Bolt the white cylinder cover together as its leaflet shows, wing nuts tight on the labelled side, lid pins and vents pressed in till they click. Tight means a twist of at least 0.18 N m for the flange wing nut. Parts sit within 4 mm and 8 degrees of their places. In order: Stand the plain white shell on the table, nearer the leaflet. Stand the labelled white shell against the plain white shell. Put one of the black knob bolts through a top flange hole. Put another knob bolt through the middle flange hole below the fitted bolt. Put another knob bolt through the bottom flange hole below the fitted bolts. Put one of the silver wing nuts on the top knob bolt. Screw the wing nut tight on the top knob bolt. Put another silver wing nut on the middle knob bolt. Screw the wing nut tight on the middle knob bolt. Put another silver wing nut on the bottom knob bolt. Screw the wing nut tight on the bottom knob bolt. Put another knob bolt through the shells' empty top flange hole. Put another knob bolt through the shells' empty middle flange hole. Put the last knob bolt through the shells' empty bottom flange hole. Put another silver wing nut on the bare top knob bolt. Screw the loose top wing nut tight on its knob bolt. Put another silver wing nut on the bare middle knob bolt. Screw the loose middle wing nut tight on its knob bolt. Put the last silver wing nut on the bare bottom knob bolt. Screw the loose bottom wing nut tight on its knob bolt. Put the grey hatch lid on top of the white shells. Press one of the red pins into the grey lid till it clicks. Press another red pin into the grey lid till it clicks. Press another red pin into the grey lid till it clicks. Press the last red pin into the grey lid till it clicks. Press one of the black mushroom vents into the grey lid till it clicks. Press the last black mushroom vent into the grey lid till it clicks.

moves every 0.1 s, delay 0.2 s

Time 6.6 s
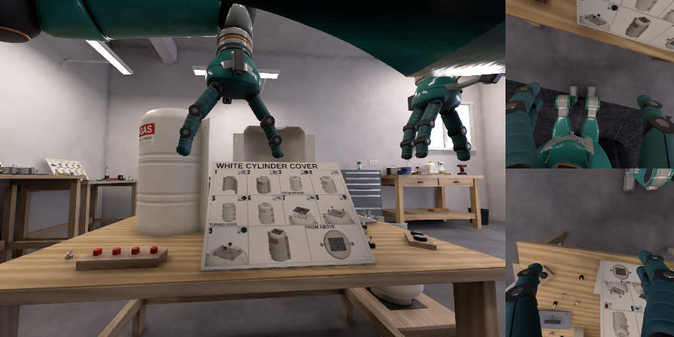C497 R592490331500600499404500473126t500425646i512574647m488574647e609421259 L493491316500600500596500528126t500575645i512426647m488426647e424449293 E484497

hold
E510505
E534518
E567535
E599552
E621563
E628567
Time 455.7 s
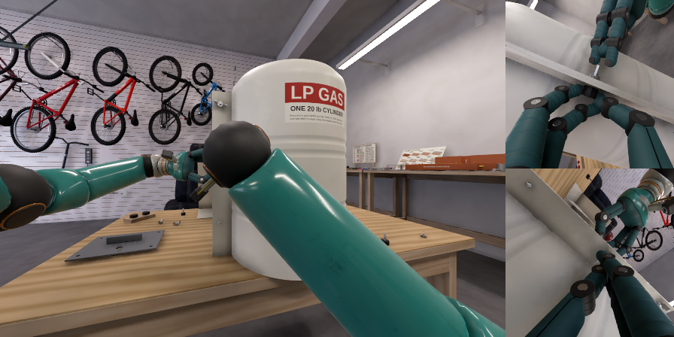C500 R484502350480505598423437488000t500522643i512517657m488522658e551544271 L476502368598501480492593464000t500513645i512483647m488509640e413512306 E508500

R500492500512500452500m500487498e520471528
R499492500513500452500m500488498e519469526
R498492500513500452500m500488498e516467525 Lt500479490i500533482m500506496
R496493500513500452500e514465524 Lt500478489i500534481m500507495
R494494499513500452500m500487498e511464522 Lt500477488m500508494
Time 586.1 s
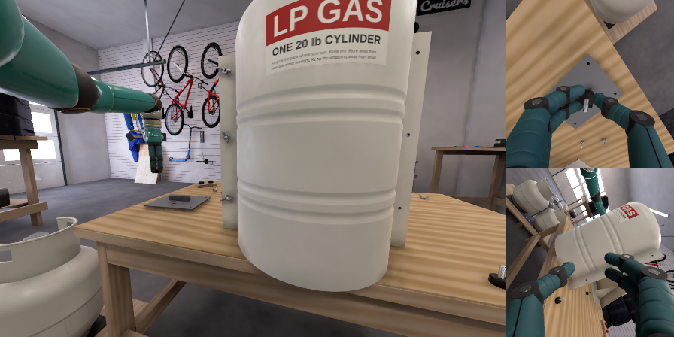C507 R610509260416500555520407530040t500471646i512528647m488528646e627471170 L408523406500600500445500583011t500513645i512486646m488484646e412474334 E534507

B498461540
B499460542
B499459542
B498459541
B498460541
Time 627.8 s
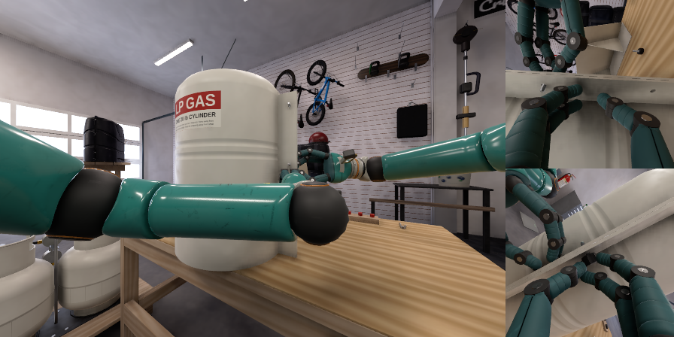C500 R530501368400496498503410543001t500487644i512516647m488494641e605490297 L522517358504501600500600499019t500519645i512482646m488483646e445514305 E501500

Rt500505498i500492497m500498499 Li500498500
Rt500499500i500501500m500501500
Rt500498500i500502500m500502500
Rt500497500i500503500m500504500
Rt500497499i500504499m500505500
Rt500491500i500506499m500520503
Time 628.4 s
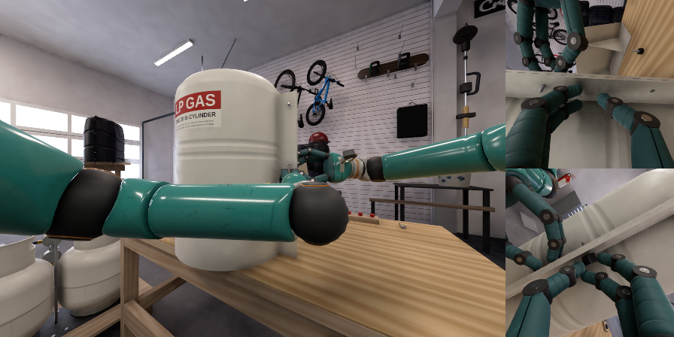C500 R530501368400496498503410543005t500485645i512519648m488495641e605490297 L522517358504501600500600499019t500519645i512482646m488483646e445514305 E501500

Rt500494501i500503500m500521505
Ri500501500m500518504
Ri500499500m500510503
Rm500505501 Li500498501
Rt500498501m500503501
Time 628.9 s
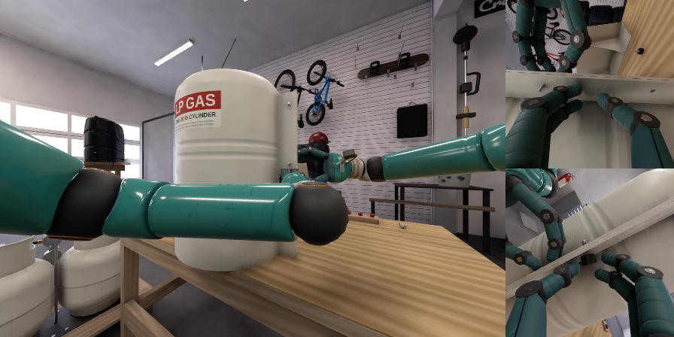C500 R530501368400496498503410543024t500478645i512523647m488516645e605490297 L522517358504501600500600499019t500519645i512482646m488483646e445514305 E501500

R500500500
hold
Rt500498501
Rt500497501 Li500499501
hold
R500500500t500497500 L500500500
R502500500 L500500497
R506501500 L499500492
R513501501 L499500486i500500499
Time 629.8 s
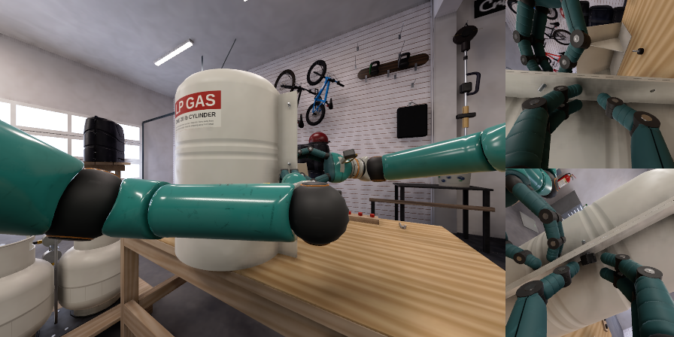C500 R530501368400496498503410543028t500477646i512523647m488521647e605490297 L522517358504501600500600499019t500519645i512482647m488483646e445514305 E501500

R518500501t500501500 L500500482e502501500
R519500501 L500500484i500501499
R518501502 L499500489
R514501502t500501500 L499500495
R508500501
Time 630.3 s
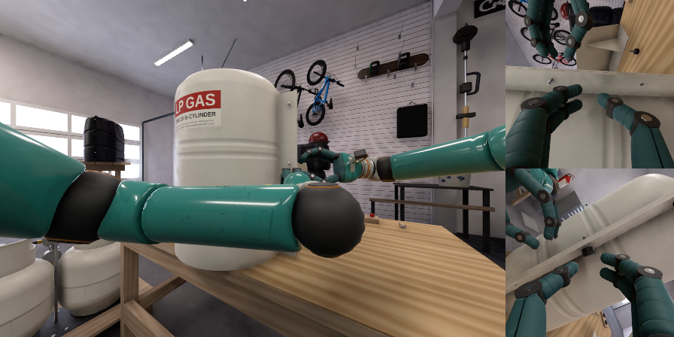C500 R538501368400496498503410543029t500476646i512523647m488521647e606490296 L522517350505501600500600499019t500519645i512482646m488483646e445515305 E501500

R504500500
hold
hold
hold
B501499498
B502497492
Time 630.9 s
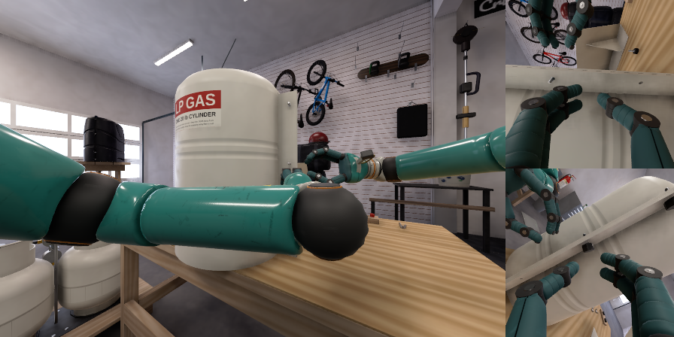C500 R542501369400496498503410543028t500477646i512523647m488521647e606490296 L522517349504501600500600499019t500519645i512482646m488483646e445515304 E501500

B504494484
B506491476
L501500500 B509487468
B511484460
B512481453
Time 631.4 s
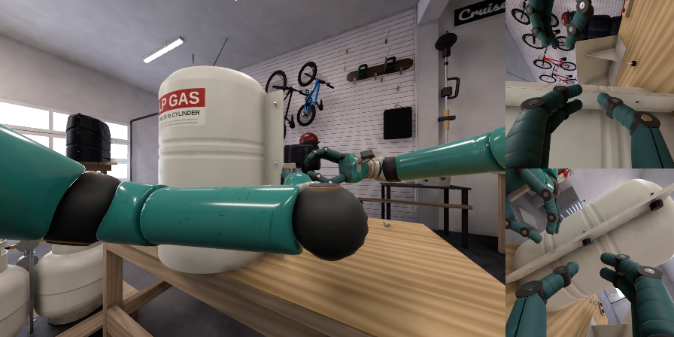C500 R542501369400496498503410543028t500477646i512523647m488521647e604490297 L522517349504501600500600499019t500519645i512482646m488483646e443515303 E501500

B513479446
B515477440
B517474434
B518472430
B518470427
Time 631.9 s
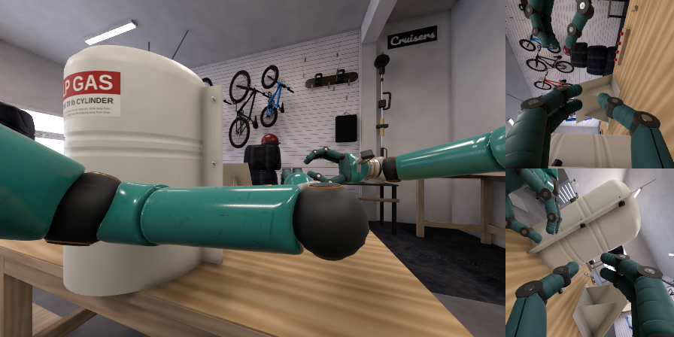C500 R542501369400496498503410543028t500477646i512523647m488521647e602490298 L522516349504501600500600499019t500519645i512482646m488483646e442515302 E501500

B518469424
B519468420
B520468419
B520467420
B519467420
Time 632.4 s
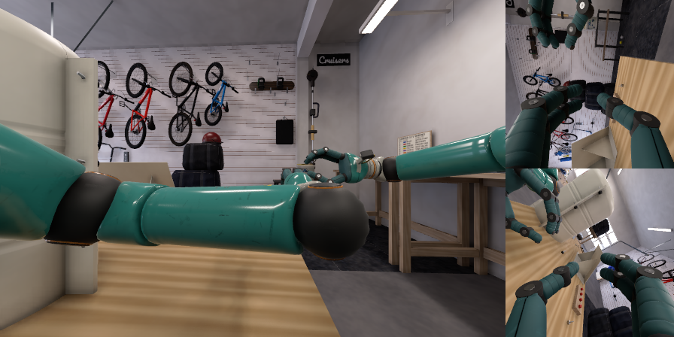C500 R542501369400496498503410543028t500477646i512523647m488521647e601490298 L522517349504501600500600499019t500519645i512482646m488483646e441515301 E501500

B519469422
B519470423
B518470426
B517472430
B516474435
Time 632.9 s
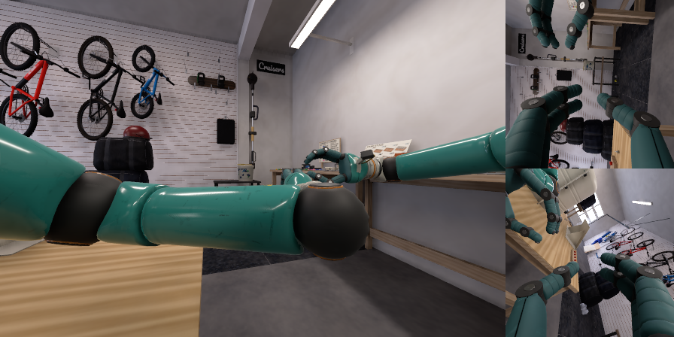C500 R542501369400496498503410543028t500477646i512523647m488521647e602490298 L522517349504501600500600499019t500519645i512482646m488483646e441515301 E501500

B515476439
B514478445
B512481452
B510485460
B509488468
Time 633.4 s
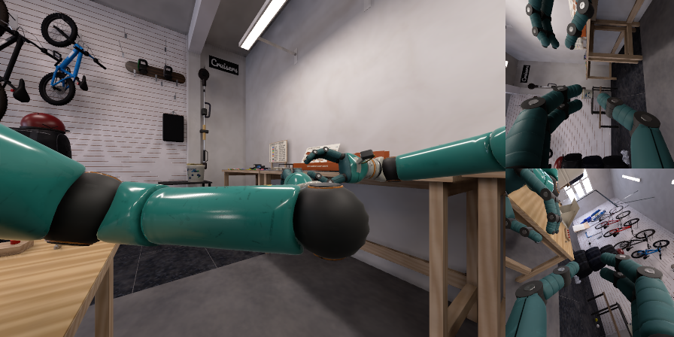C500 R542501369400496498503410543028t500477646i512523647m488521647e603490297 L522517349504501600500600499019t500519645i512482646m488483646e442515302 E501500

B507490475
B505493483
B502497491
hold
hold
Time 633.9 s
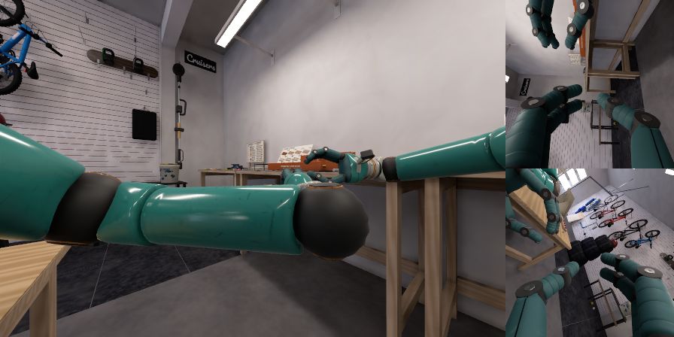C500 R542501369400496498503410543028t500477646i512523647m488521647e605490297 L522517349504501600500600499019t500519645i512482646m488483646e445515304 E501500

hold
hold
E503501
E521503
E551507
E582511
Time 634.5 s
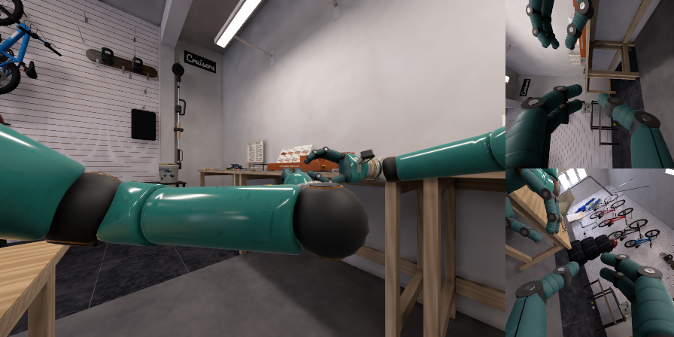C500 R542501369400496498503410543028t500477646i512523647m488521647e606490296 L522516349505501600500600499019t500519645i512482646m488483646e446515304 E501500

E602514
E602514
E582511
hold
hold
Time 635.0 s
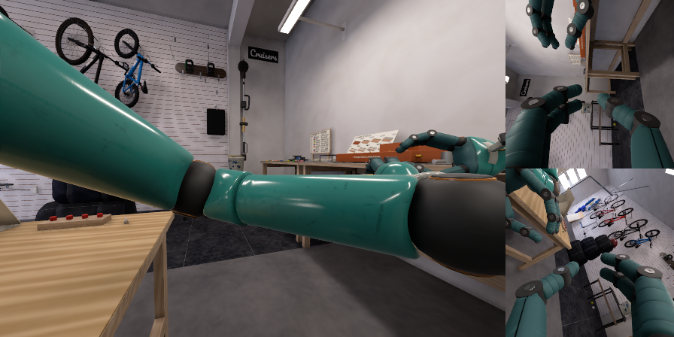C503 R595499340408496538520410539028t500477646i512523647m488521647e625488248 L569515330544501590500600499019t500519645i512482646m488483646e481514319 E525503

hold
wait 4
E501499
E501495
E500492
hold
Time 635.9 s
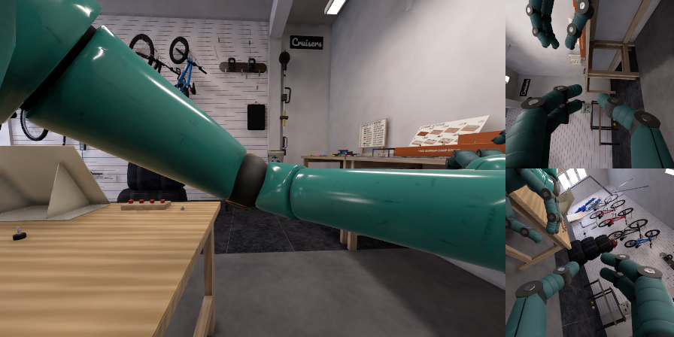C504 R613499322415496553526410535028t500477646i512523647m488521647e627488227 L586515317558501581499600499019t500519645i512482646m488483646e497513321 E534504

hold
hold
hold
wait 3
L494501503502503499500t500505500i500496500m500495500
L486502506504507499500t500507500i500493500m500492500
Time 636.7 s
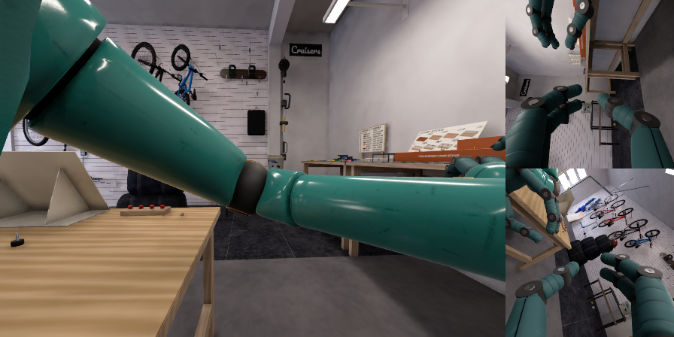C503 R613500322415496553526410535028t500477646i512523647m488521647e627489227 L586515317558501581499600499019t500519645i512482646m488483646e497514321 E534503

L476505512506512498500
L467506517508516497500e443488533
L457507522510519498500e427478536
L450508524510520499500e418471530
L447509525508518500500e417466520
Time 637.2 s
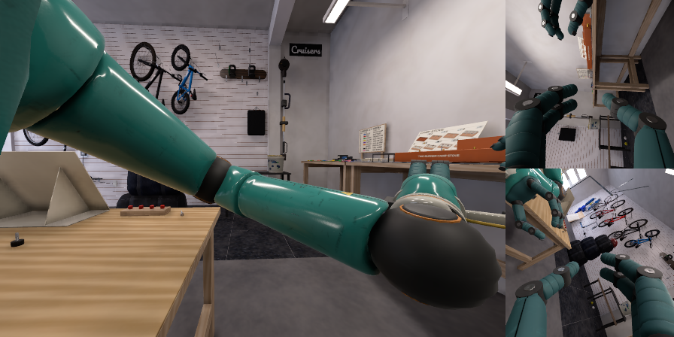C503 R613500322415496553526410535028t500477646i512523647m488521647e627489227 L574517323574491567504599509033t500525645i512475646m488475646e480512332 E534503

L447508525506515502500e423464509
L448508525505511504500e430463501
L448507525503508505500e438464493
L448507525500504507500e444463488
L447507525497501508500e451462484
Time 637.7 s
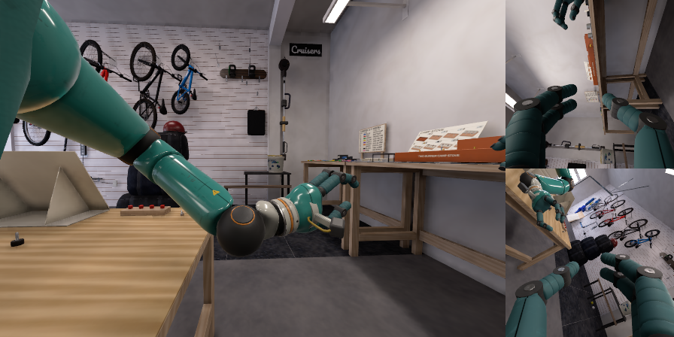C503 R613500322415496553526410535028t500477646i512523647m488521647e627489227 L545521336590487542504598520034t500526645i512475646m488475646e437494341 E534503

L448506523495498509500
L448505522494495510500
L448505521492492510500
L448505520490490510500
L447505519488488511500
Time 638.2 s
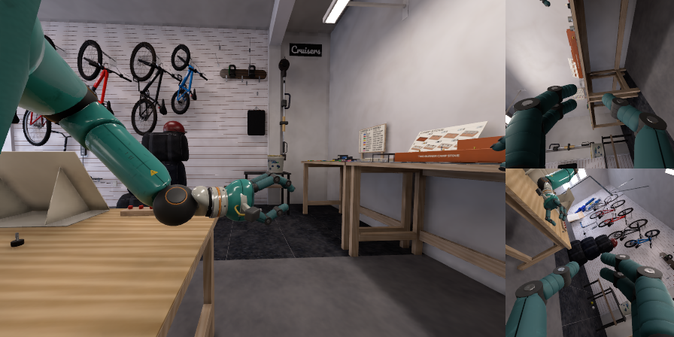C503 R613500322415496553526410535028t500477646i512523647m488521647e627489227 L516525349589506545488599512034t500526645i512475646m488475646e410473331 E534503

L447505517487487511500
L447505516486486511500
L447504515485485512500e481470463
L446504514484484512500
L446505512483483511500
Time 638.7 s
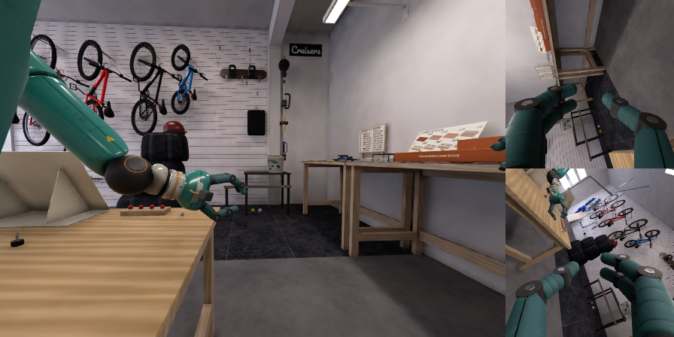C503 R613500322415496553526410535028t500477646i512523647m488521647e627489227 L485529359572536559468593482034t500526645i512475646m488475646e395454313 E534503

L446506511483483510500
L446505511483483510500
L445505510483484510500
L445505507483484509500
L444505506483484508500
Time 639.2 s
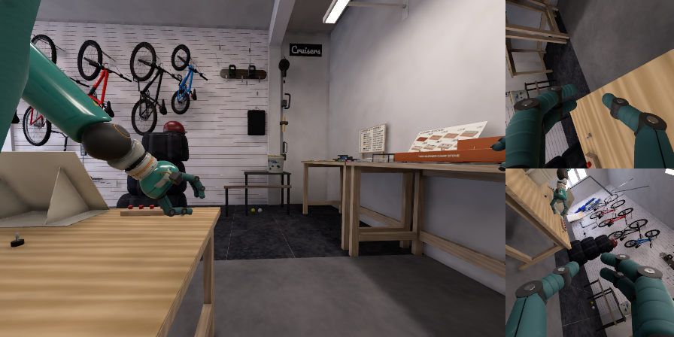C503 R613500322415496553526410535028t500477646i512523647m488521647e627489227 L454532365542567561463574444034t500526645i512475646m488475646e393438297 E534503

L445506506483486508500
L444506505484487507500
L445506503485488506500
L444506502486489506500
L443507500486490506500e514504517
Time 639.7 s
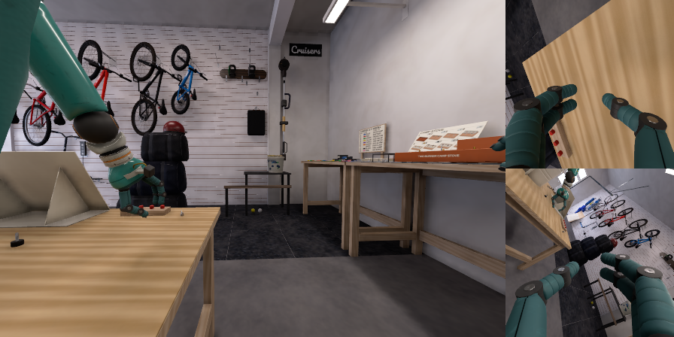C503 R613500322415496553526410535028t500477646i512523647m488521647e627489227 L423536368517588544474547416034t500526645i512475646m488475646e407423299 E534503

L443507499487491505500e505510516
L442506498488492504500
L442506497489494503500
L443507496490495503500
L444507495491497502500
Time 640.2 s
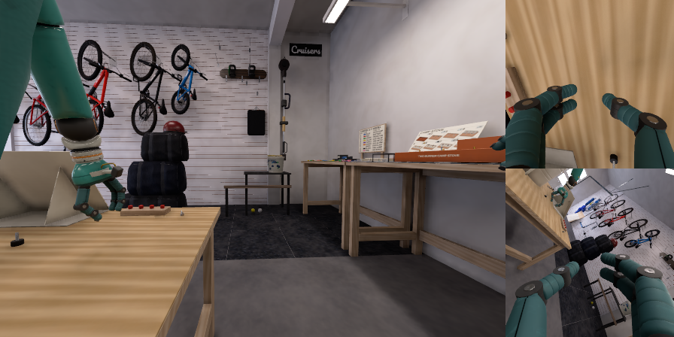C503 R613499322415496553526410535028t500477646i512523647m488521647e627488227 L390539367503597522486522403034t500526645i512475646m488475646e413426307 E534503

L442507494491498502500
L443507494493499501500
L444507493494500501500
L450506493495501500500
L458505495496501500500
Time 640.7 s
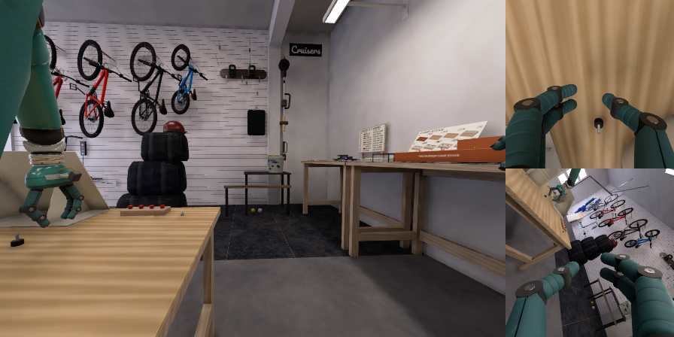C503 R613500322415496553526410535028t500477646i512523647m488521647e627488227 L359543363500600506490506401034t500526645i512475646m488475646e404441314 E534503

L470504496498501501500
L482502497499501501500
L491500499
hold
hold
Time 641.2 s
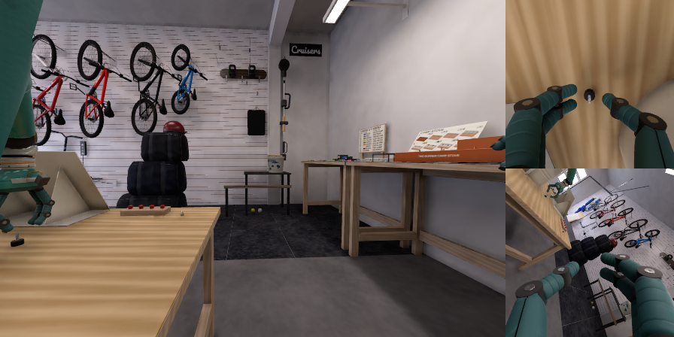C503 R613499322415496553526410535028t500477646i512523647m488521647e627488227 L342545360500600500488500401034t500526645i512475646m488475646e396458315 E534503

hold
L498502500t500498500i500502500m500502500
L495505500t500495499i500504499m500504499
L491508499t500499500i500502500m500502500
L490510499t500494498i500505499m500505499
L493513500t500501501i500500501m500500501
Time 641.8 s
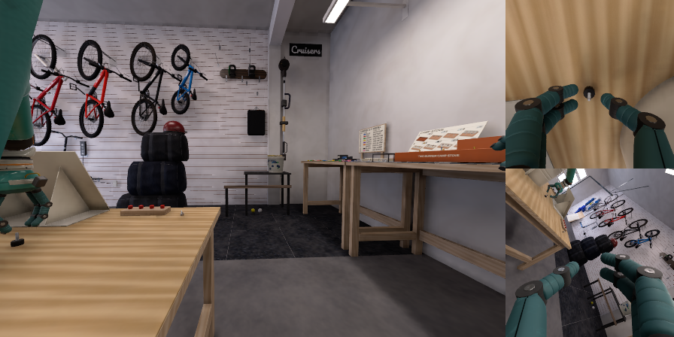C503 R613500322415496553526410535028t500477646i512523647m488521647e627488227 L340546360500600500488500401029t500523645i512477646m488477646e395460315 E534503

L496516500t500502501
L499517500
L500516500i500499500m500499500
L500513501
L500509500
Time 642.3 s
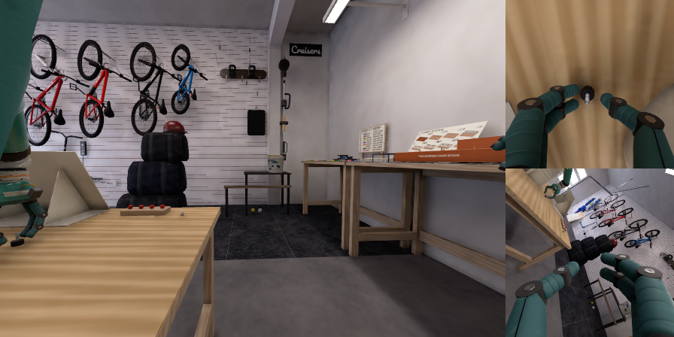C503 R613500322415496553526410535028t500477646i512523647m488521647e627488227 L337554359500600500488500401029t500524646i512478647m488477647e392469315 E534503

L500504500
hold
hold
L500501499t500495500i500505500m500504500
L500499499
Lt500495500i500505500m500505500
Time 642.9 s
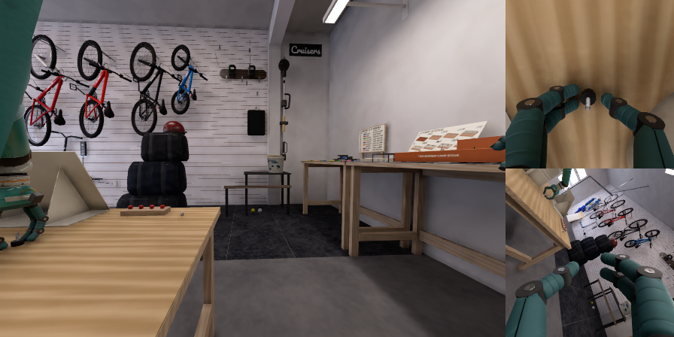C503 R613500322415496553526410535028t500477646i512523647m488521647e627488227 L337556360499600500488500401029t500524645i512478647m488478646e392472315 E534503

Lt500495500i500505500m500505500
Lt500495500i500505500m500505500
Lt500495500i500505500m500505500
Lt500500499i500501500m500502500
Lt500489495i500509497m500508497
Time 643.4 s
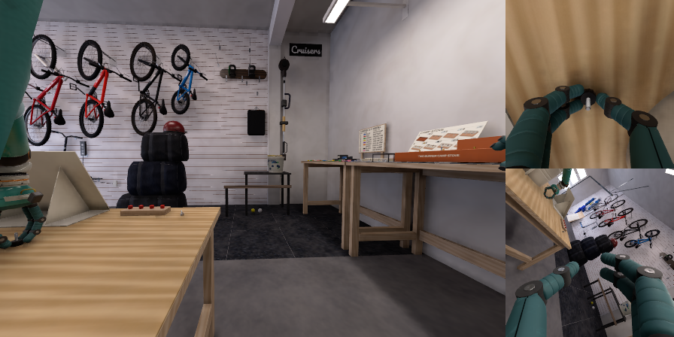C503 R613500322415496553526410535028t500477646i512523647m488521647e627488227 L337556359500600500488500401015t500517646i512485647m488484647e392471315 E534503

Lt500477488i500517492m500516492
Lt500470483i500524488m500523489
L500498500t500472484
L500495500
L500491500t500474485
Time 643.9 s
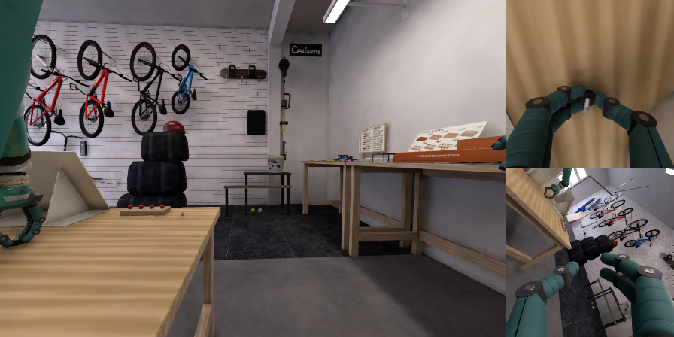C503 R613499322415496553526410535028t500477646i512523647m488521647e627488227 L337556359500600500488500401010t500513644i512487646m488486646e392471315 E534503

L500487500t500474486
L500482500
L500479500
L500482500
L500487500
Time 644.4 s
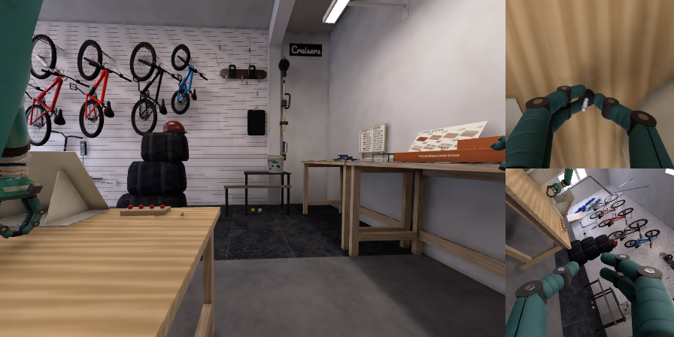C503 R613499322415496553526410535028t500477646i512523647m488521647e627488227 L337549359500600500488500401009t500512643i512487646m488486646e393467315 E534503

L500493500
hold
hold
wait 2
R502502494500500501500t500496500i500503500m500504500 L506500498499500498500
R504505487501501502500t500494500i500505500m500507500 L514499496497501497500
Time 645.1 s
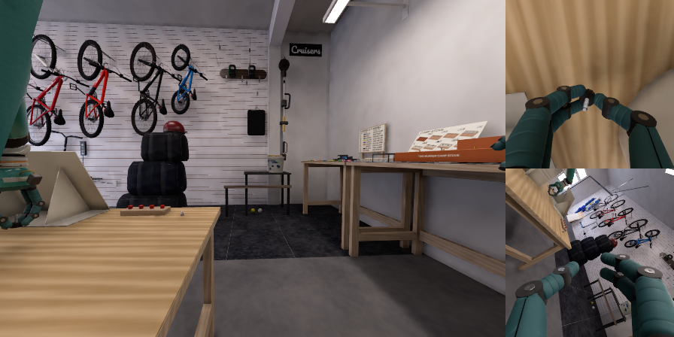C503 R613500322415496553526410535028t500477646i512523647m488521647e627488227 L337544359500600500488500401009t500513644i512486646m488486646e393463315 E534503

R508510477501503503500 L526497493495501495500
R511513468501504505500 L536495490493501492500t500475486m500523488
R514516458501506507500m500501500 L546494487491502490500
R516520452500507509500 L552494485490503488500
R517520449499510510500 L554494484490502486500
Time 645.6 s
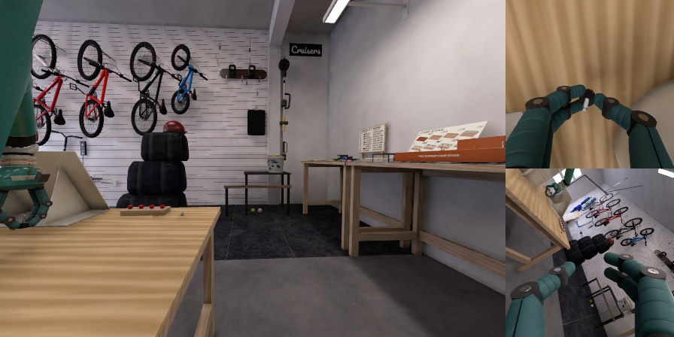C503 R617503313418491556532411532039t500471646i512527647m488528647e630491216 L348543356508599493487494401010t500513644i512487646m488486646e396456315 E534503

R516521448498513510500 L555494484489502485500
R515520448497515510500 L555494484489502485500e503489497
R515520450496517510500 L555495484489502484500
R513517456496516509500 L554495484490502483500
R510514464496514507500 L553496484490501483500
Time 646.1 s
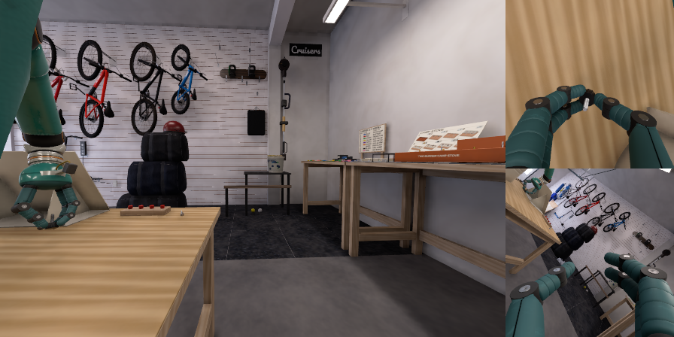C503 R626514286435480574554420525040t500471646i512528647m488528647e632490185 L379540348532591474479480404009t500513644i512487646m488486646e401446315 E534503

R508510474497511505500 L554495485490501483500
R505506484498507503500 L554495485491501482500
R502503493498504501500 L555495484491501482500
R500501498499501500500 L555496484491500483500
L554496484492500483500
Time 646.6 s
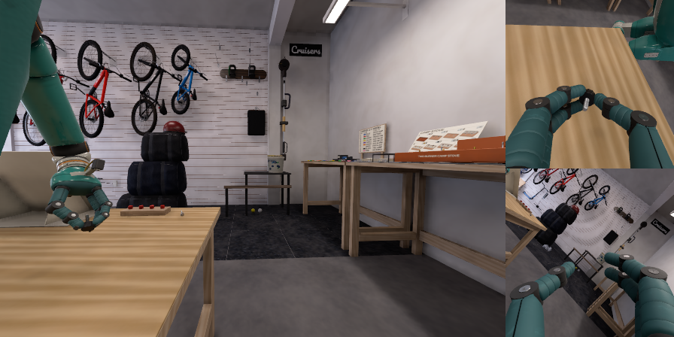C503 R632521268458479588568428515040t500471646i512528647m488528647e629482170 L410537339557570458469471409009t500513644i512487646m488486646e402445315 E534503

L554496485493500484500
L555496484493499484500
L555495484494499485500
L555495484494498486500
L555496484495498487500t500475487i500524488
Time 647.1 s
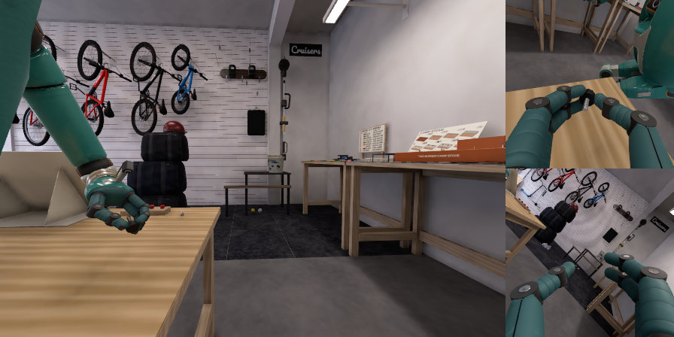C503 R632521268459479589568429515040t500471646i512528647m488528647e629481169 L441534330575543449459469414009t500513644i512487646m488486646e400448316 E534503

L554496484496498488500
L555495483496498489500
L555495483497497490500
L555496484498496491500
L555496484498496492500
